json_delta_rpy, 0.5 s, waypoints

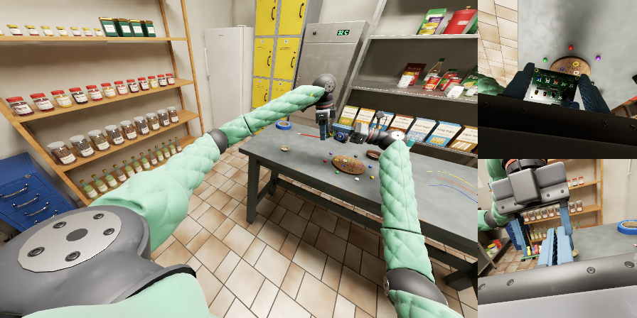R 924 106 1009, -6 100 4, 100 6 1, 3. L 898 133 976, 4 -29 -96, 100 7 2, 69. Camera 136 55 1322, 64 48 -60, 60 -80 -1

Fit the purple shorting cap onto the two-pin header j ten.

{"right": {"position": {"x": 0.3, "y": -4.0, "z": -4.2}, "rotation": {"roll": -0.2, "pitch": 0.0, "yaw": 0.0}, "grip": 0.00}, "left": {"position": {"x": 0.0, "y": 0.2, "z": 1.9}, "rotation": {"roll": 0.3, "pitch": -0.1, "yaw": -0.4}, "grip": 0.54}}
